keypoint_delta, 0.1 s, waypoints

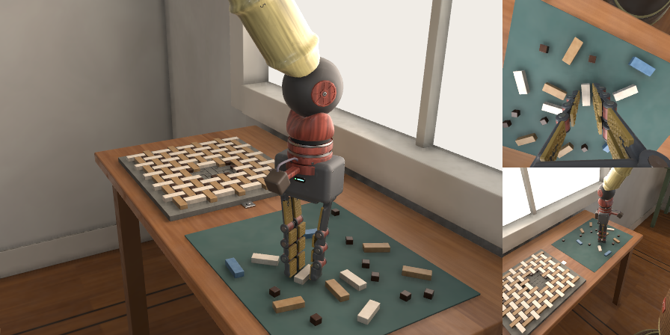R 82 444 700, 0 100 0, -81 0 59, 24. Camera 469, 0 38 93, 100 0 0

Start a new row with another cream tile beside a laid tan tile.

R500500500490500507510500493
